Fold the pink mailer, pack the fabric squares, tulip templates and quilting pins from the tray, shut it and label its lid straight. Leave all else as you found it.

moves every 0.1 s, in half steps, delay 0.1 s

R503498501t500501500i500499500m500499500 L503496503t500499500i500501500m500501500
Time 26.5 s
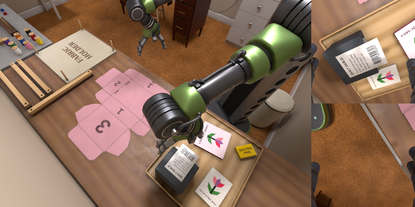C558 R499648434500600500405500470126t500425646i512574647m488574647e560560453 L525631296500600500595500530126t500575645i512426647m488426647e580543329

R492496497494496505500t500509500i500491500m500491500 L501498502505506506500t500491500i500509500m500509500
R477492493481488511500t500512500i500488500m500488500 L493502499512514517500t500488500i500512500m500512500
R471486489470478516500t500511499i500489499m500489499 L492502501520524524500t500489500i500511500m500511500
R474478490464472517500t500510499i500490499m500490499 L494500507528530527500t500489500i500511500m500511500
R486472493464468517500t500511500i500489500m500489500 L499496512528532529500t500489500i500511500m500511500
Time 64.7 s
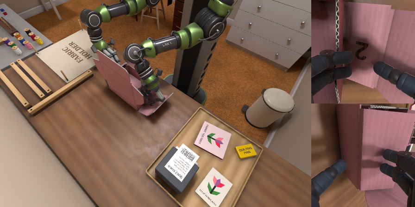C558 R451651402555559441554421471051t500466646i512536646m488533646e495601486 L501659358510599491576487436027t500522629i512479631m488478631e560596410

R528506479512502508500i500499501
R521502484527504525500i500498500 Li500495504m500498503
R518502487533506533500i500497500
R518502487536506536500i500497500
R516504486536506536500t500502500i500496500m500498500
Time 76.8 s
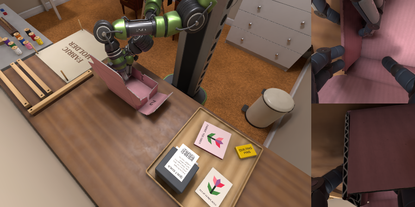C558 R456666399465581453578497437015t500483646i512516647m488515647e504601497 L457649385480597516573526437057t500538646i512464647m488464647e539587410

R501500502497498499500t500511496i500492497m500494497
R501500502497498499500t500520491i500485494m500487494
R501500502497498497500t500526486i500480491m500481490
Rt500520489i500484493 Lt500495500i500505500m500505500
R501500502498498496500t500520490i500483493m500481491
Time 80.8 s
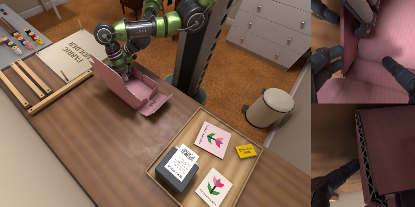C558 R456666399472581449580491441004t500489644i512510645m488510646e505601499 L457652385480597516573526437055t500537645i512464646m488464646e539587410

R504498500502506505500 L507524497
R504498500503506507500 L507530497i500501501
R504498498505506506500 L507536497
R502498499505504506500 L507540497m500503501
L508538499i500506501
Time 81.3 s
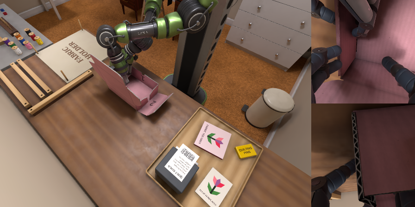C558 R457666399467581452578495438005t500487645i512510645m488509645e505601498 L458654385477596517572528437060t500537645i512460646m488461645e540587410

L510534498i500508502m500507502
Li500510502m500508502
Li500511502m500510502
Rm500493497 Li500513501m500512501
Li500515501m500513501
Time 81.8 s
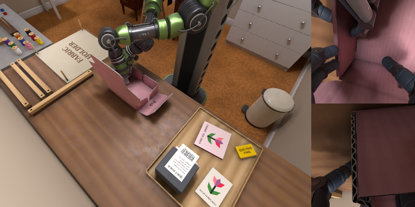C558 R457666399465581453578497437005t500487645i512510645m488509645e504601496 L458655384476595518572530437062t500537645i512457646m488458646e541587409

Li500516501m500514501
Li500517501m500515501
Rt500504499i500497499m500496499 Li500517501m500515501
Rt500499500i500499500m500499500 Li500518500m500515500
Rt500498500i500501500m500501500 Li500518500m500516500
Ri500502500m500502500 Li500519500m500516500
Li500519500m500516500
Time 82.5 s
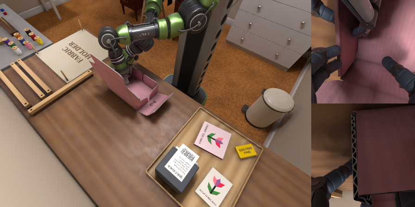C558 R457666399465581453578497437007t500486645i512511646m488511646e504601497 L457654385475595519571531437059t500537645i512460647m488461647e541587409

Li500520499m500517499
Ri500500499m500500499 Li500520499
Li500520499m500517499
Li500521499
hold
Li500521498m500517498
Li500521498
Li500522498m500517498
Lm500517498
Li500522498m500517498
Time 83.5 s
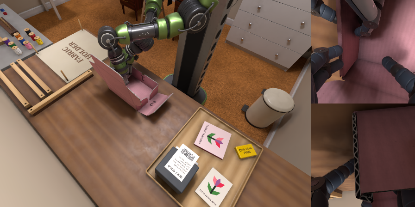C558 R457666399465581453578497437010t500485645i512513645m488513645e504601497 L457654385475595519571531437057t500537645i512463647m488463647e540587409

Ri500499500
hold
Li500523498
R498502496 Lm500518498
R497504493 Li500523497
hold
Li500524497
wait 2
Ri500499500 L515538495i500524497
L515542493
L516544493
L516546493i500525497
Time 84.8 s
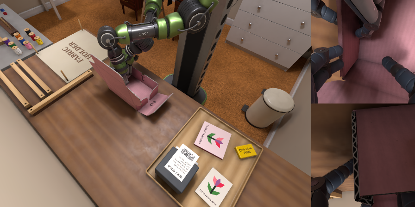C558 R457666399465581453578497437010t500485645i512513646m488513645e504601496 L457654385475595519571531437056t500537645i512463646m488464647e540587409

L516548493m500518498
hold
hold
hold
Li500526497
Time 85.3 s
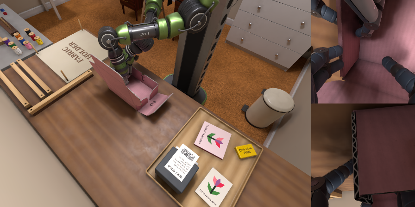C558 R457666399465581453578497437010t500485645i512512646m488512645e504601496 L457654385474595520571532437056t500537645i512463646m488464646e540587409

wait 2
L514524496
L511502500
L507480501i500526497
L506466504
Rm500496499 L504466505i500518496m500509498
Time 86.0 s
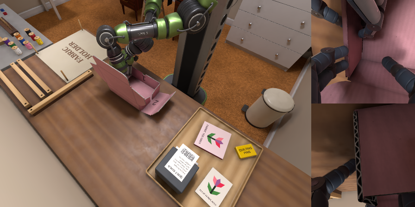C558 R457666398466581453578497438013t500485645i512515646m488516646e504602496 L457653385477596518573529438047t500537645i512473647m488473646e540587409

Rm500493499 L507472506i500513496m500503499
Ri500497499m500494499 Li500494500m500489501
Li500481503m500486502
Ri500499499 Li500480502m500487501
Li500486501
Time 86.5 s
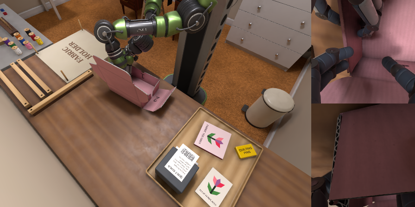C558 R456666399465581453578497437011t500484645i512512645m488513646e504601496 L458649385479597516573526437048t500537645i512474646m488469646e540587410

Rm500496498
Rt500499500i500499502m500499500 L504494498t500496500i500504500m500504500
Rm500501501 L511472495497500499500t500495500i500505500
R503500501499500498500i500498501 L523450483493500499500t500495500
Rm500501500 L550454460485498496500t500495500i500504500m500505500
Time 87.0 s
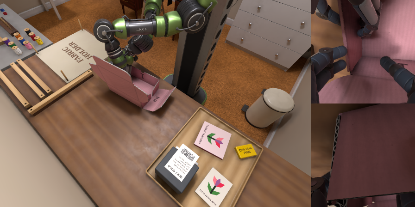C558 R456666398465581453578497437012t500483645i512512647m488513647e504601496 L458647385480597515573525437047t500533645i512469646m488468646e540587410

R501500502498498496500t500510496i500493497m500493497 L574472436474498492500t500495500i500504500m500505500
Rt500519492i500486494m500485494 L593492419468496488500t500494499i500504500
R501500502497496497500t500525487i500481490m500480491 L598500412466496487500t500498500i500502500
Rt500521489 L598506412466496489500t500495499i500504499m500504499
Ri500483492 L595512415472498491500t500501500i500500501m500500501
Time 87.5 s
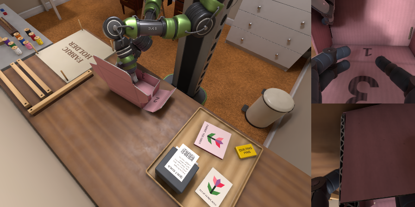C558 R456666398468581452579495438003t500489643i512508645m488510645e505601497 L473643371485599498576510435036t500527645i512474646m488474646e548592411

R501498502497498499500 L590520422480498494500m500499500
R501498502498498496500 L580526429t500502501i500499501
L557522450495500498500
R500500500497498497500 L531514473
hold
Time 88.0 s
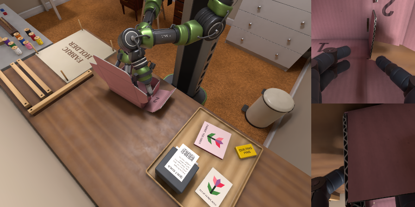C558 R456666398470581450579493440003t500489643i512508645m488510645e505601498 L488647356489599487576500435037t500528646i512474647m488473646e559596411

R501500502497498499500
hold
R501498502499498498500
hold
hold
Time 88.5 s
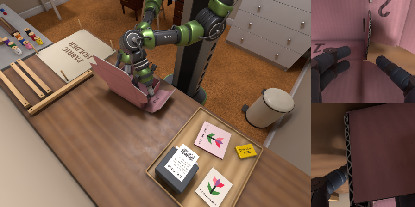C558 R456666398471581449580491441003t500489643i512508645m488510645e505601499 L489647356489598487576500435037t500528646i512474647m488473646e560596411

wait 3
R503498503
R504498505
Rt500519491i500482491m500481491
R502498505
R502498504
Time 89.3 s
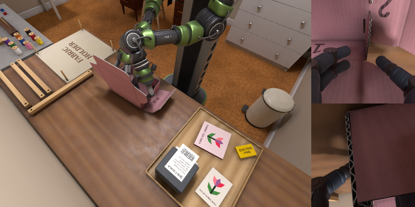C558 R456666399472581449580491441003t500489643i512508645m488510645e505601499 L489647356489598487576500435037t500528646i512474647m488473646e560596411

hold
hold
Rt500517492i500483492m500483492 L512514512502490499500t500494500i500506500m500504501
Rt500514494i500486493m500485493 L522530521504482498500
Rt500512495i500487494m500487494 L523546522504480498500t500494500i500506500m500505500
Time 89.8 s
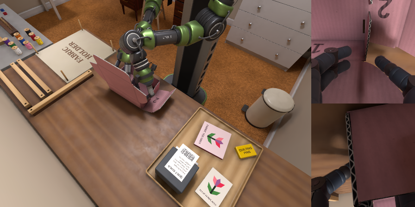C558 R456666399472581449580491441003t500489643i512508645m488510645e505601500 L490648356489599487578500437032t500525646i512476647m488475647e560596411

Rt500511496i500489495m500488495 L516554517t500499499i500502499m500501499
Rt500510496m500489495 L509558509t500495499i500504499m500504499
Rt500509497i500490496m500490496 L504556505t500499500i500501500m500503500
Ri500491496 L503542501t500498500i500502500m500502500
Rt500508497 Lt500501500i500499500m500501500
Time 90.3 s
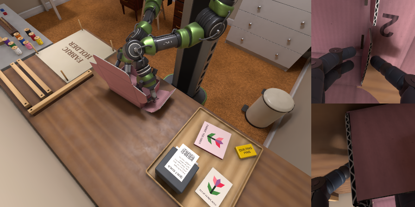C558 R456666399472581449580491441004t500488644i512508646m488510646e505601500 L492659359491599487582500443022t500519645i512481647m488480646e561597411

Lt500501500
Rm500491496 Lt500497500i500504500m500504500
Lt500496500
Lt500496500i500505500m500504500
Lt500496500i500505500m500504500
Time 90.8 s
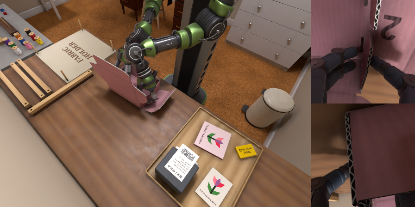C558 R456666399472581449580491441004t500488644i512508646m488510646e505601500 L492661359491599487582500443016t500517645i512484647m488483646e561597411

Lt500496500i500505500m500504500
Lt500496500i500505500m500504500
L501498502t500496500i500505500m500505500
Lt500496500i500505500
Lt500496500i500505500m500505500
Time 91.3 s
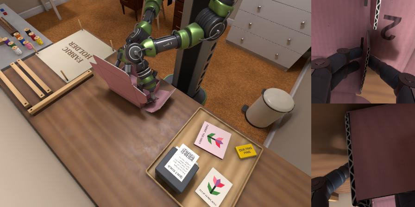C558 R456666399472581449580491441004t500488644i512508646m488510646e505601500 L492661359491599487582500443004t500511645i512491647m488489646e561597411

Rt500507498 Lt500500501m500505500
Lt500501500i500500499m500505500
Lt500496498i500503498m500501499
Lt500490496i500506498m500503498
Lt500486494i500510496m500507496
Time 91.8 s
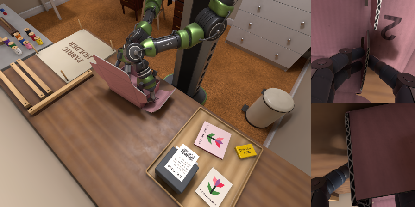C558 R456666399472581449580491441004t500487644i512508646m488510646e505601500 L492661359491599487582500443000t500510645i512494646m488493647e561597411

Lt500487494i500511495m500508496
hold
hold
Ri500492496
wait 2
L503500501498500501500
L504502505493500503500
L505504506488500508500
L507504510483500512500
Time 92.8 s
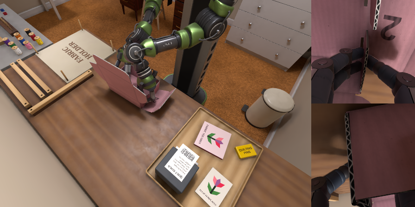C558 R456666399472581449580491441004t500487644i512508646m488510646e505601500 L492661359491599487582500443000t500509645i512494646m488493646e562597411

L507506510482500513500
L507506510
L505506506492500506500
hold
hold
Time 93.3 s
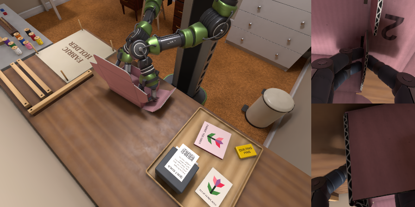C558 R456666399472581449580491441004t500487644i512508646m488510646e505601500 L493661360484596477582500443000t500509645i512494646m488493646e567598415

hold
Lt500486493i500513495m500510496
Lt500478488i500519491m500516492
Lt500476486i500520490m500517491
Lm500517491
L503508503
L503512503
L503516503
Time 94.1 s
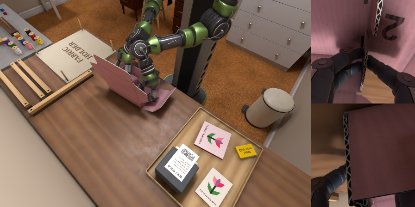C558 R456666399472581449580491441004t500487644i512508645m488510646e505601500 L493661360484596477582500443000t500508644i512495646m488494646e567599415

L502518504
hold
hold
hold
L501516497
L501518497
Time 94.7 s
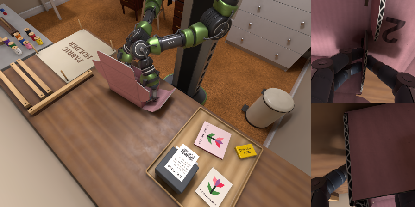C558 R457666399472581449580491441004t500487644i512508645m488510646e505601499 L493662360483596476582500443000t500508644i512494646m488494645e567599415

hold
Lt500482491i500515493m500513494
L499514498t500494497i500505498m500505498
L499512498t500501500i500499500m500499500
L499510498t500502500i500498500m500498500
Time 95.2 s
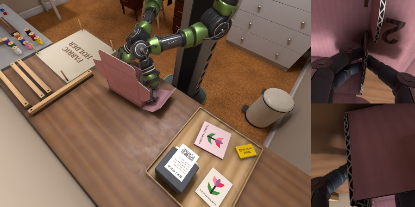C558 R457666399471581449580491441004t500487644i512508645m488510646e505601499 L493662360483596476582500443000t500509644i512494646m488494645e567599415

L501504497t500503500i500497500m500497500
L502494499t500503500i500496500m500496500
L504490505t500512500i500487500m500488501
L515490519505500502500t500510501
L525490535511502504500
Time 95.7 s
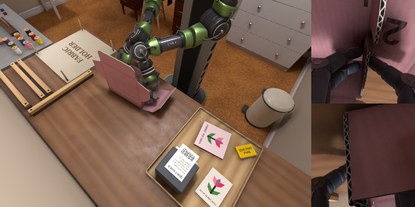C558 R456666399472581449580491441004t500487644i512508645m488510646e505601500 L493663360484596477582500443010t500515644i512488646m488488645e567599415

L534492546516502506500m500496501
L539492553518502505500
L540492554518502505500
L540492554520502504500m500499500
L540492554520502506500
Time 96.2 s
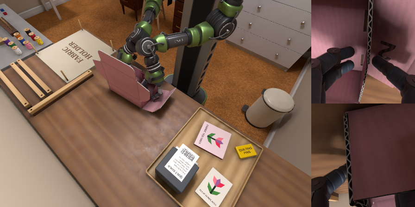C558 R456666399472581449580491441004t500487644i512508645m488510646e505601500 L499662368481597486581508443025t500522645i512479646m488480647e575600418

L537494553519502507500
L529494540513502505500
hold
hold
Lt500496500i500503500m500504500
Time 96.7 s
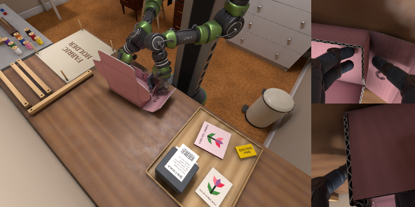C558 R457666399472581449580491441004t500487644i512508645m488510646e505601500 L505661377477597496580517443026t500522645i512479646m488479647e584601421

Li500504500m500505500
Lt500495500m500505500
Lt500495500i500504500m500505500
Lt500495500i500504500m500505500
Lt500495500i500504500m500505500
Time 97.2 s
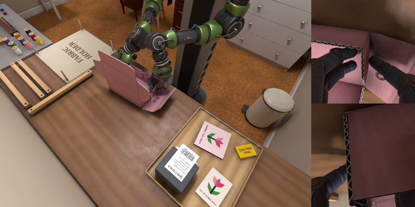C558 R456666399472581449580491441004t500487644i512508645m488510646e505601500 L505660378477597497580517443016t500516645i512483646m488484647e584601421

Lt500495500i500504500m500505500
Lt500495500i500504500m500505500
Lt500495500i500504501m500506500
Lt500495500i500504501m500506500
Lt500500499i500505500m500501500
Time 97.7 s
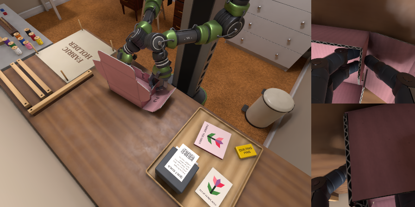C558 R456666399472581449580491441004t500487644i512508645m488510646e505601500 L505660378477597497580517443003t500510646i512489646m488491647e584601421

Lt500501499i500506499
L501500502t500489495i500507497m500510496
Lt500479490i500512494m500517492
Lt500473485i500518490m500521489
hold
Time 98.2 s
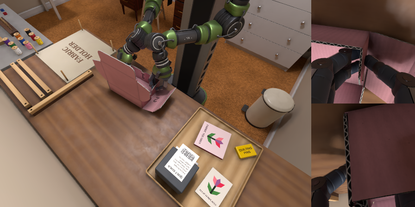C558 R456666399472581449580491441004t500487644i512508645m488510646e505601500 L505661378477597497580517443000t500508645i512493646m488493647e584601421

Lm500522488
Lt500476486
hold
Ri500493497m500490495 L500504500504500498500
L499508498506500495500
L499512498510500493500
L498514496510500493500
L498518496510498493500
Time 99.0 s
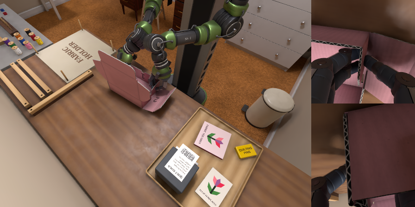C558 R456666399472581449580491441004t500487645i512508645m488510645e505601500 L505661377479598500580517443000t500507645i512494646m488493647e582601421

L499520498510498493500
L500518500508500494500
hold
hold
hold
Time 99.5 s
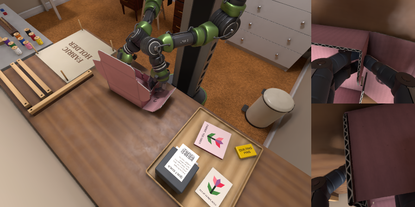C558 R456666399472581449580491441004t500487645i512508645m488510645e505601499 L504662377482598505581517444000t500507644i512493646m488493647e578601419

hold
L504512505t500488494i500509496m500512495
L504510505t500501500i500501500m500501500
L504508505t500502500i500499500m500499500
L503504503t500503500i500498500m500498500
L503498503t500503500i500497500m500497500
L503488501t500499500i500500499m500500499
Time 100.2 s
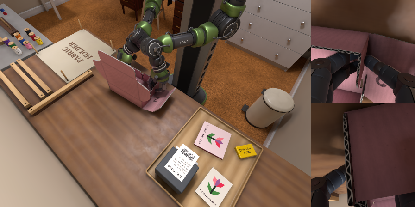C558 R456666399472581449580491441004t500487644i512508645m488510645e505601500 L504663377483598505581517444002t500510644i512491646m488490647e578601419

L498466496496500506500t500508500i500492500m500491499
L491442491494500511500t500517501i500483501m500483500
L488422488492500517500t500525501i500476501m500477500
L481416487493500519500i500481501m500481500
L452426491499500513500
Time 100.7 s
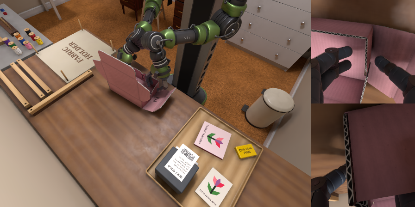C558 R456666399472581449580491441004t500487644i512508645m488510645e505601500 L503654375477597503580520444041t500530646i512472647m488472647e580601419

L418442498505500506500i500495500m500495500
L386456505510502502500
L372466512512504501500
L371478525511504500500
L377492538510502498500
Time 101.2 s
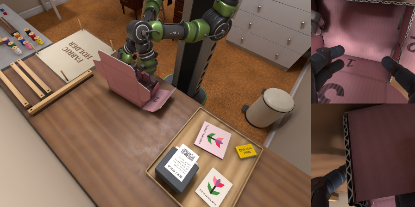C558 R456666399472581449580491441004t500487644i512508646m488510645e505601500 L485644375473596507578526444055t500536645i512465647m488464647e568599415

L382504549510500493500
L387512551509498491500
L406522545
L432532535505498496500
L463528521
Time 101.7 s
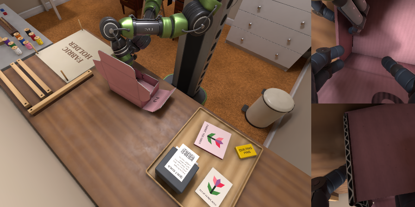C558 R456666399472581449580491441004t500487644i512508646m488510645e505601500 L462646384477597512580526445055t500536645i512465647m488464647e545590411

hold
hold
hold
hold
hold
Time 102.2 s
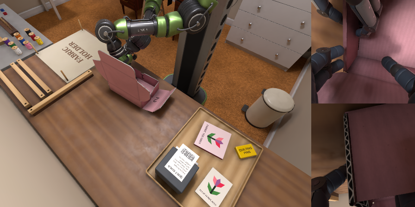C558 R456666399472581449580491441004t500487644i512508646m488510645e505601500 L459649386478597513580526446055t500536645i512465647m488464647e541588411

L500506500
L500514500
L502520499
L504524498
L505524498
L505524498
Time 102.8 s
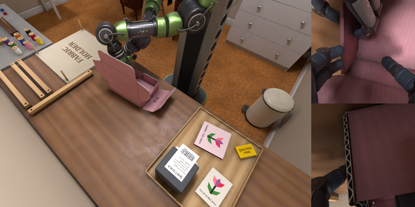C558 R456666399472581449580491441004t500487644i512508646m488510645e505601500 L459652386478597513580526446055t500536645i512465647m488464647e540587410

L507526497
Rt500509496 L509532496
L509540496
Rt500507497i500495498m500493497 L510544498m500503500
Rt500502499i500498499m500498499 L508542499i500506501m500505501
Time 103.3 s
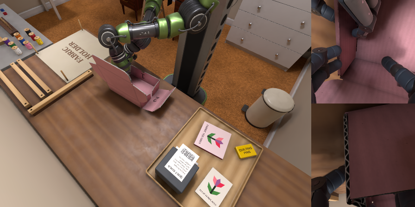C558 R457666399471581449580491441004t500487645i512508645m488509645e505601499 L459654385475596514579529446059t500536645i512460646m488460646e541588410

Rt500499500i500501500m500501500 L509536500i500509501m500508501
Rt500498500i500502500m500502500 Li500510502m500509501
Ri500502500 L509534500i500511502m500511501
Li500513502m500512501
Li500514502m500513501
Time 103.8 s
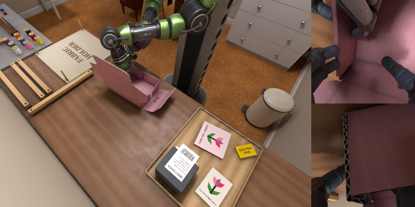C558 R457666399471581448580491441009t500484645i512510646m488511645e505601499 L459655385473595515578531446061t500536645i512458645m488458646e542588410

Li500515502m500514501
Li500516502m500514501
Li500517501m500515501
Li500517501m500515500
Li500518501m500516500
